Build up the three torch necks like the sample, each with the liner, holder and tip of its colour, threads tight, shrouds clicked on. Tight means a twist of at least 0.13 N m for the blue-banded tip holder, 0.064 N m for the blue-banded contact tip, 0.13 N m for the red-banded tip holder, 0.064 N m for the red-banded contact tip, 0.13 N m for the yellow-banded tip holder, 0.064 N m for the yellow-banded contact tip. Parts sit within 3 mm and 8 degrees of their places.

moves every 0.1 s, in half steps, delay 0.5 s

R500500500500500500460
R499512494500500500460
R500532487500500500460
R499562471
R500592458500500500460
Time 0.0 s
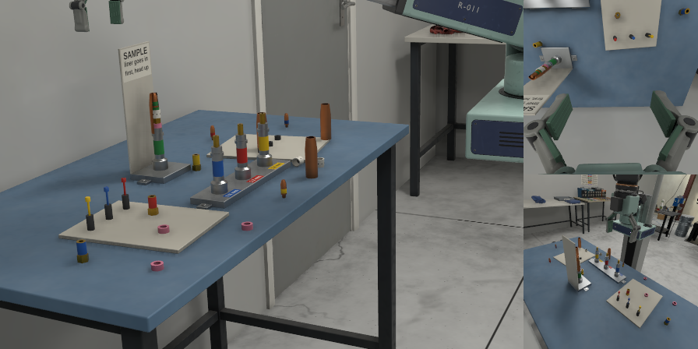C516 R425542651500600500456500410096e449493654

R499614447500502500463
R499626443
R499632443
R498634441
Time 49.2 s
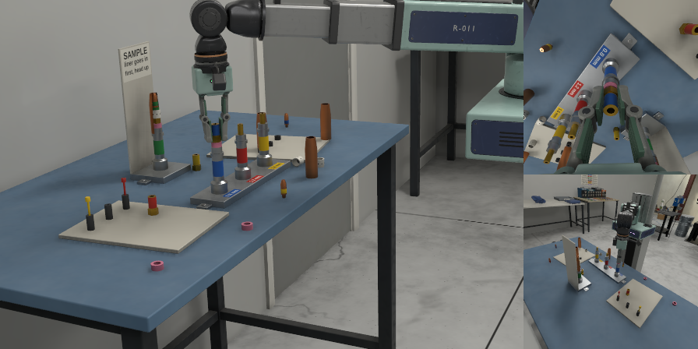C516 R475597658500600500400500502017e500542661

R500500500500548500500
hold
hold
hold
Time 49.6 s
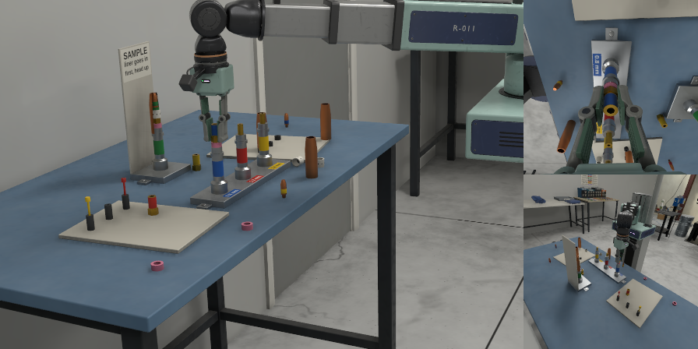C516 R475597658500600500416500554017e500542661

hold
hold
R500500500500502500512
hold
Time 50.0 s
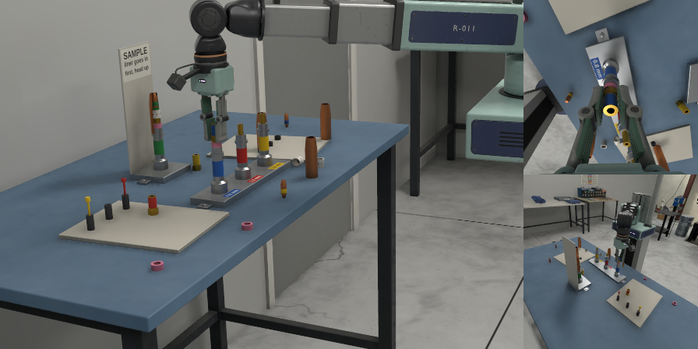C516 R475597658500600500425500566018e500542661

hold
hold
hold
hold
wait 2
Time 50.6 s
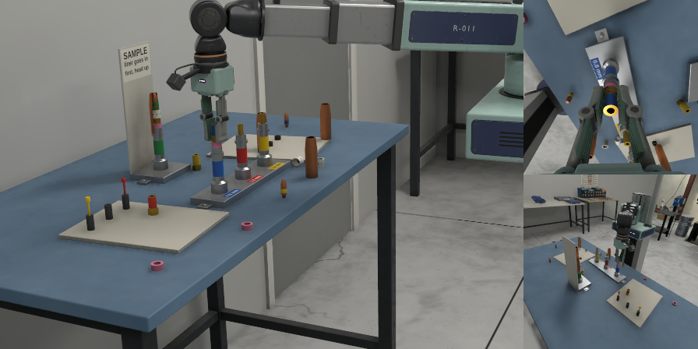C516 R475597658500600500425500566030e500542661

R500486500
R500472500
R500452500
R501440502
R509436514500498500500
R520444532500494500505
R539466561500490500500
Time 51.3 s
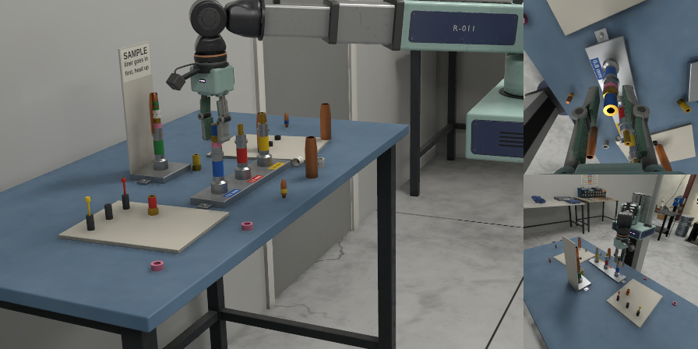C516 R475596658500600500425500567030e500541661

R555488585500486500500
R566504604500482500500
R572512612500476500500
R574516615500470500500
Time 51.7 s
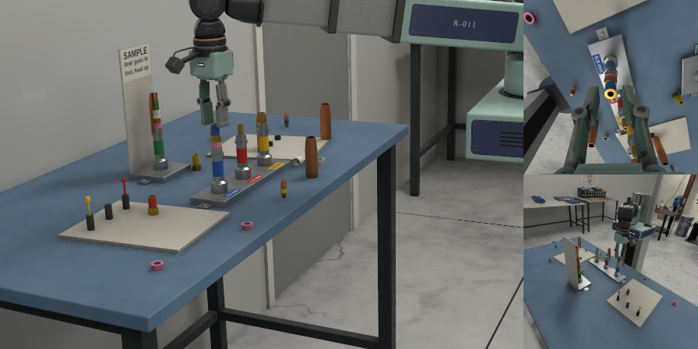C516 R476586659500600500425500566030e501533663

R575516617500464500500
R573516618500460500500
R573516618502454499500
R575516617502452499500
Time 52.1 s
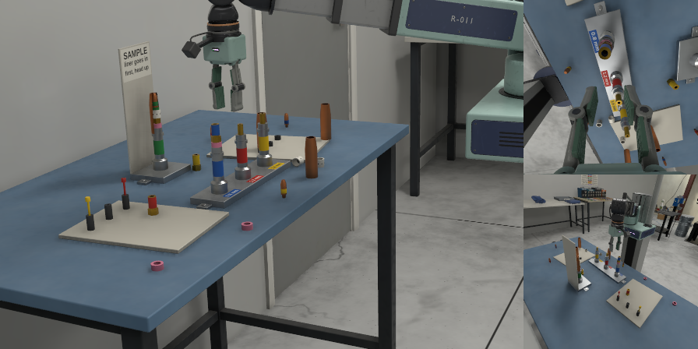C516 R485584673500600500420500560035e511532676

R575516617502450499500
R575518617502450499500
R572522616502452499500
R571530614502456499500
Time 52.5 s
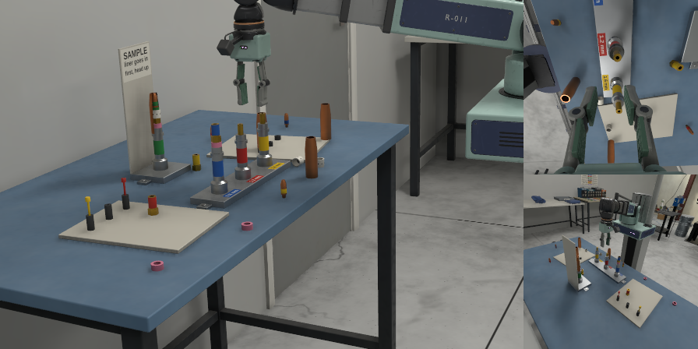C516 R497587692500600499409500542035e523535692

R570540611500460500500
R566558604500466500500
R561574593502472499500
R548590575502478499500
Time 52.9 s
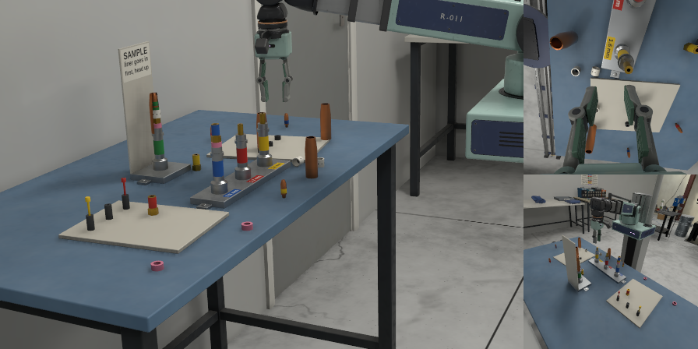C516 R509590712500600500401500515035e534537708

R535596554502482499500
R521586534502488499500
R511568517502492499500
R505542506
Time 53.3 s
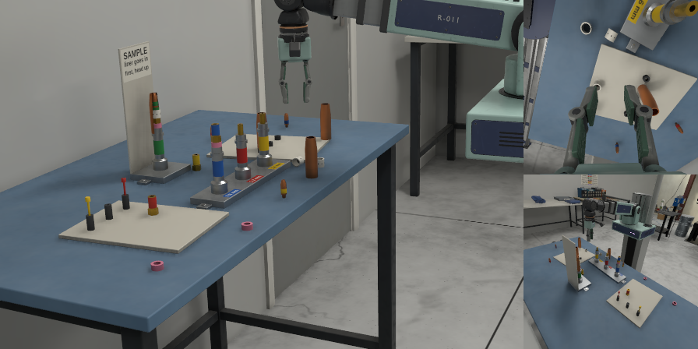C516 R520597730500600499400500493035e544544722

R501520502500498500500
hold
hold
R500500500
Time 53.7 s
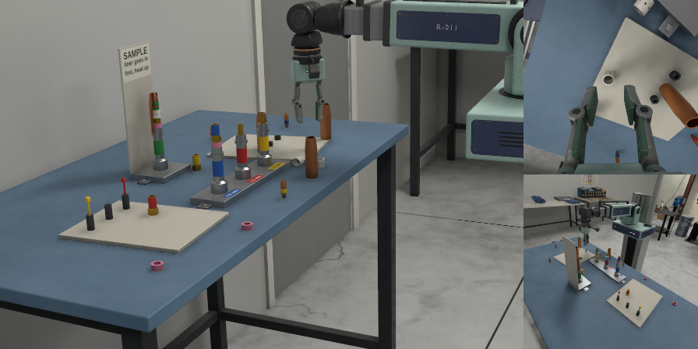C516 R526612738500600500401500483035e548556727

hold
R500508500
R500524500
R500536500
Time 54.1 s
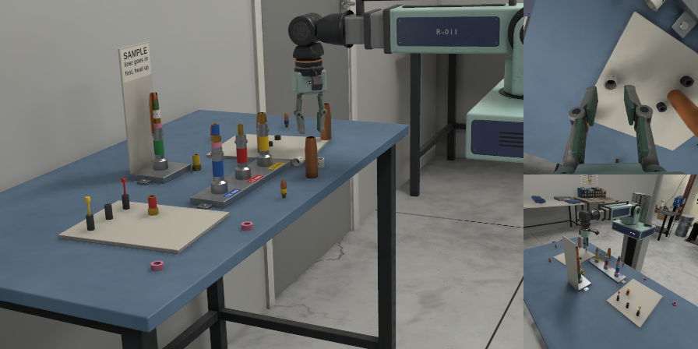C516 R526615739500600500402500482035e548558728

R500542500
R500538500
R500528500
R500518500
hold
R500504500
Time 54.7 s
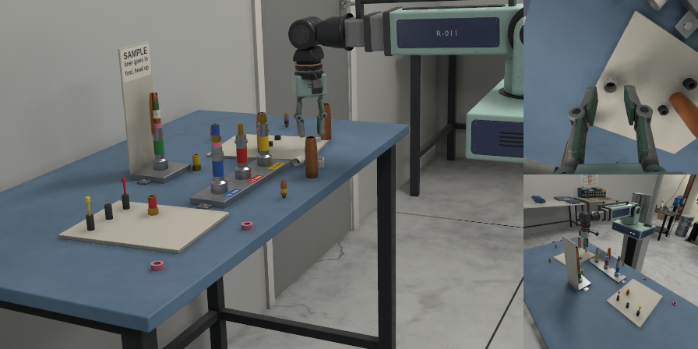C516 R526619739500600500402500482035e548562728

hold
R500502500500500500475
hold
hold
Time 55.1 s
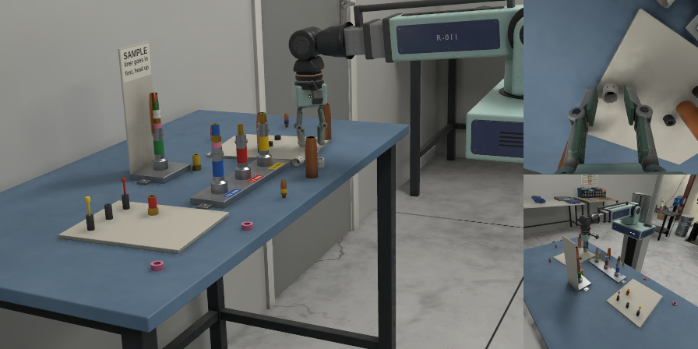C516 R526624739500600500402500482035e548565728

hold
hold
hold
hold
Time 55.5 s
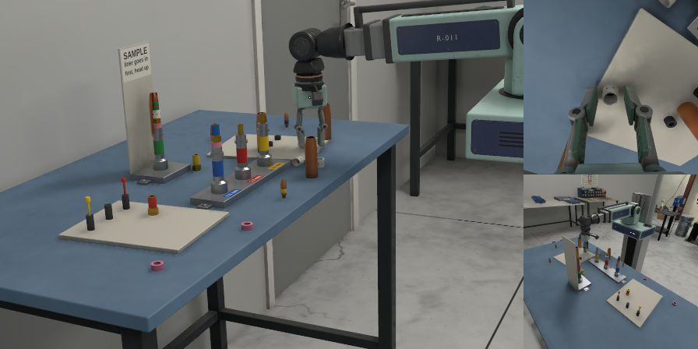C516 R526624739500600500402500482025e548565728

hold
R500484500
R500468496
R498446474500496500500
R494436447500492500500
R487432415500488500500
R482434391500484500500
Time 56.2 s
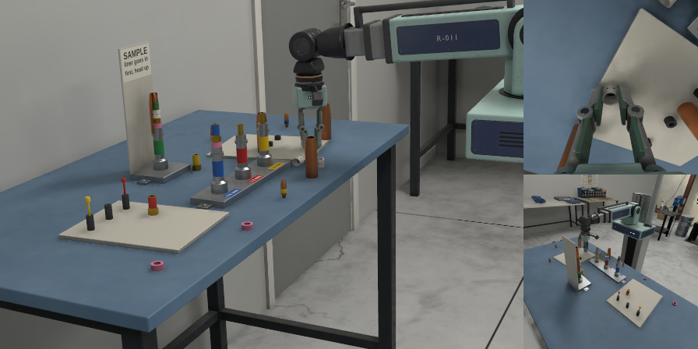C516 R526624739500600500402500482020e548565728

R474440375500480500500
R467444369500474500500
R458446369498468501500
R451446372498464501500
